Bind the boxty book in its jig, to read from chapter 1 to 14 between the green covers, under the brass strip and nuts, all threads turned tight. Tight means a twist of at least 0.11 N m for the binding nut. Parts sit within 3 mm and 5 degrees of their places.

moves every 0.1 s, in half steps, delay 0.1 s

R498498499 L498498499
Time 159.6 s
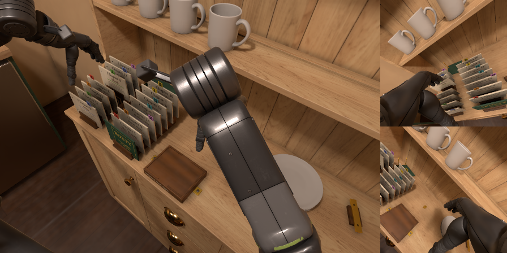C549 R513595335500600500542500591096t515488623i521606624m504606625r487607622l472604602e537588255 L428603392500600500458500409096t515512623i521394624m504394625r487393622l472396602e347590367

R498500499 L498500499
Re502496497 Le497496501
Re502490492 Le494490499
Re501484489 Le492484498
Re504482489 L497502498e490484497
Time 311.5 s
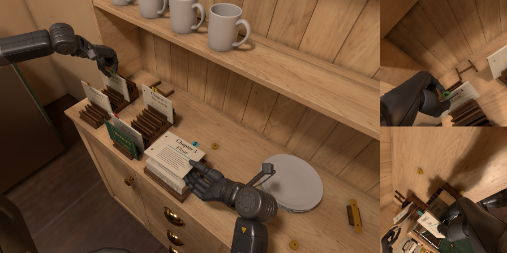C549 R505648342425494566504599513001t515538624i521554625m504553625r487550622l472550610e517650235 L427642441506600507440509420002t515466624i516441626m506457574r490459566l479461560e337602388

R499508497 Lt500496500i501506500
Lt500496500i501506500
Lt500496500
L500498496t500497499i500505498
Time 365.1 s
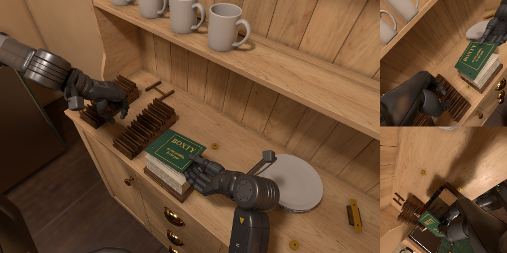C549 R505640342425505566513599507000t515538624i520554625m504552625r487550622l472551609e519648240 L450626368500600500417501444005t515468624i515438625m506457574r490460566l478461559e363590395

R497516498
R498516499
R498516499
R498516499
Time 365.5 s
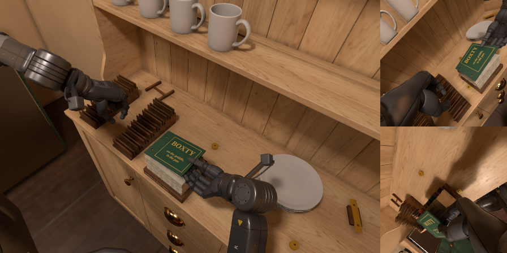C549 R505644342425505566513599507000t515539624i520554625m504552625r487550622l472551609e518649239 L450626368500600500417501444005t515468624i515438625m506457574r490460566l478461559e363590395

hold
hold
R499498497t499513495r500499500
hold
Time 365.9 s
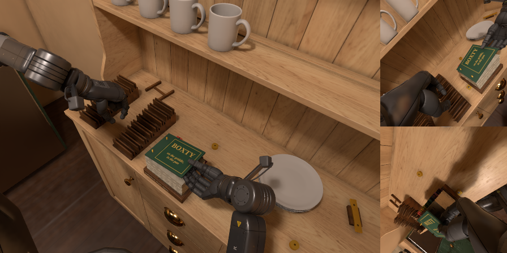C549 R505645342425505566513599507000t515538624i520554625m504552625r487550622l472551609e517650239 L450626368500600500417501444005t515468624i515438625m506457574r490460566l478461559e363590395

hold
R497496498499500497500
Rt500510497i500494498m500498499
R498496499499500497500t500503499i500498499m500499500r500499500
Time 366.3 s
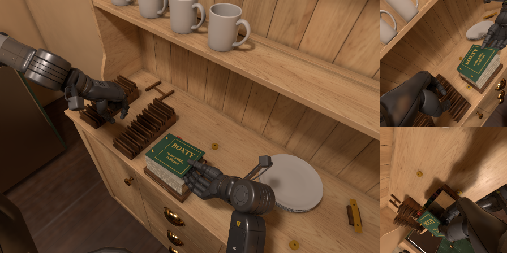C549 R505645342425506566514599507000t514538624i520554625m504553625r487550622l472551609e517649239 L450626368500600500417501444005t515468624i515438625m506457574r490460566l478461559e363590395

R499498497t500499500i500501500m500501500r500501500l500501500
R502498497t500499500m500502500r500502500l500502500
R503500495t500499500i500502500m500502500r500503500l500503500
R509502489t500498500i500503500m500503500r500503500l500503500
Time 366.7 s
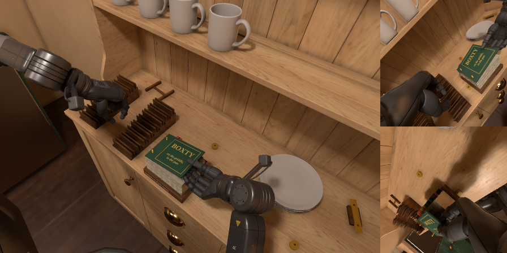C549 R505646342425507566515599506003t514536624i520556626m504554625r487552622l472553609e518649239 L450626368501600500417501444005t515468624i515438625m506457574r490460566l478461559e363590395

R518502480t500496500i500504500m500504500r500504500l500504500
R526498474499500497500t500497500
R534492469498500495500t500499500
R536480470494500485500
